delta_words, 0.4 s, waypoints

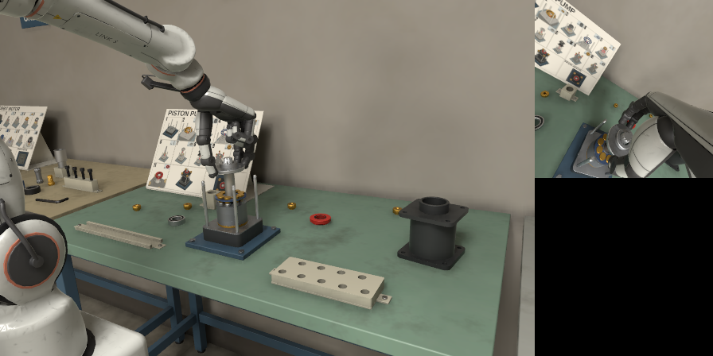R -107 239 956, 3 100 -1, 66 -2 75, 68, tips 21 21 177, 34 110 178, 9 112 178, -14 60 80, -31 59 72. Base. Camera 432, -2 28 96, 100 5 0

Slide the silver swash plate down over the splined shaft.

R down 24 near 1 tipaway 0 close 14t502515498i499492499m500491498r500500500l501500500 B500500500
